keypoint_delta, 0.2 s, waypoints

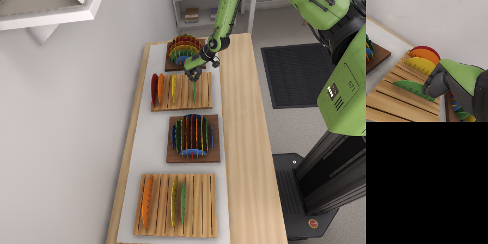R -63 756 701, -6 100 0, -99 -6 15, 0, tips 15 38 125, 16 52 126, 6 44 74, -10 40 66. Base. Camera 843, -13 84 53, 99 15 0

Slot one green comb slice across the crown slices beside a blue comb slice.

R500500500500501500500501500t501506498i501494498m500500498r500500497
